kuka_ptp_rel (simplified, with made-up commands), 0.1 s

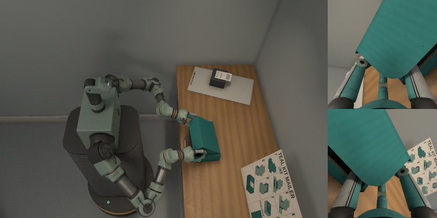R joints 39 36 -52 123 23 -77 144, 593 -122 963, 91 24 -34, 36 -86 35, 0, tips 0 -10 146, 1 6 144, -7 2 147. L joints 48 32 -67 125 23 -96 166, 581 95 965, 93 -13 -34, -25 -91 -34, 0, tips 0 11 145, 1 -5 143, -7 -1 147. Torso joints 363. Base. Camera 343 -770 2356, 1 57 -82, 100 -2 0

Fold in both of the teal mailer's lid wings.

R: GRIP(24.3)
L: PTP_REL {A1 -0.20, A2 -0.06, A3 0.25, A4 -0.01, A5 -0.07, A6 0.07, A7 -0.24}
L: GRIP(21.6)
